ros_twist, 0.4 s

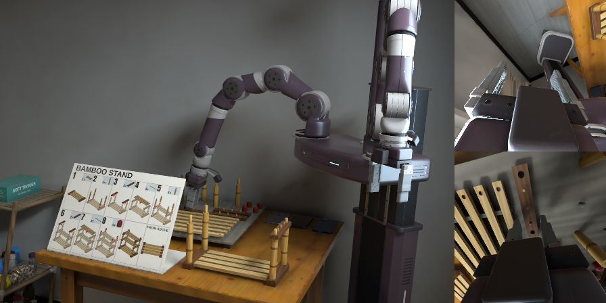R 358 -532 68, 13 -12 -98, -70 -71 -1, 40. L 194 353 332, 1 1 -100, 1 -100 -1, 94. Base. Camera 1201 1410 695, -44 -87 -19, -89 44 5

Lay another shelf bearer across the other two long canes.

right_twist: {linear: {x: -0.001, y: -0.001, z: -0.060}, angular: {x: 0.00, y: 0.00, z: 0.00}}
right_gripper: {position: 0.040}
left_twist: {linear: {x: 0.000, y: -0.001, z: 0.000}, angular: {x: 0.00, y: 0.00, z: 0.00}}
left_gripper: {position: 0.094}
cmd_vel: {linear: {x: 0.000, y: 0.000}, angular: {z: 0.000}}
